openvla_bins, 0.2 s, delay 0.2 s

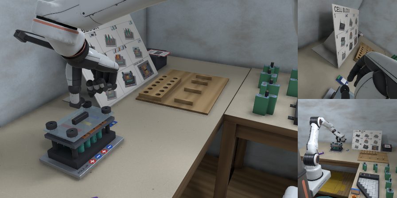R -174 7 791, -10 86 51, 37 -44 82, 16, tips 24 40 155, 24 93 156, 9 62 105, -14 57 94, -30 55 84. Base. Camera 469, 0 -90 -44

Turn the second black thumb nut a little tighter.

129 135 131 128 128 128 30 128 128 128 128 128 128 128 128 128 128 128 128 128 128 128 128 128 128
